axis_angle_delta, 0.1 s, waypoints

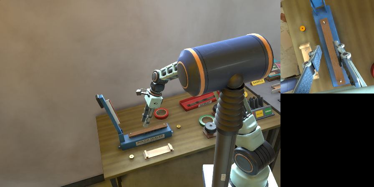R 367 442 150, -13 37 -92, 95 32 -1, 35. Base. Camera -523 267 965, 81 16 -57, 11 -99 -13

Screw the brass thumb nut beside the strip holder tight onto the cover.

position: -6.8 4.6 -1.2; rotation: 0.74 0.18 -0.65 14.3
base: 0.0 0.1 0.0
